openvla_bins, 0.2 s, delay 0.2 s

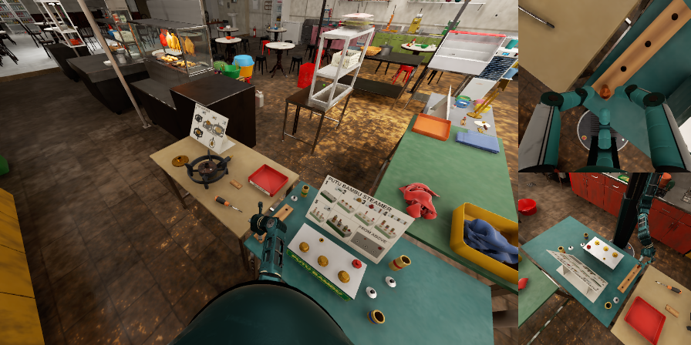R 6 289 898, 0 46 89, 86 45 -23, 37, tips 0 -27 152, 23 13 153, -23 13 153. Base. Camera 971, 0 -69 -72

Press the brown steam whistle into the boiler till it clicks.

128 142 143 128 128 128 29 128 134 125 119 123 124 137 123 124 128 128 128
